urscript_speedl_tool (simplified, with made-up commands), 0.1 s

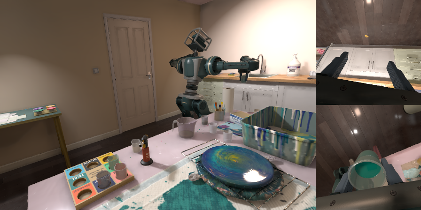R 868 254 1695, 0 100 0, 43 0 -90, 55. L 564 150 2190, 47 86 18, -35 0 94, 87. Base. Camera 539, -2 26 96, 100 7 0

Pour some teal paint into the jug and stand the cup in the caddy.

right: speedl(in_tool([0.002, -0.004, 0.006, 0.00, 0.00, 0.00]), a=5)
right: rq_move(142)
left: speedl(in_tool([0.000, 0.000, 0.000, 0.00, 0.00, 0.00]), a=5)
left: rq_move(54)
set_base([0.000, 0.000, 0.00])
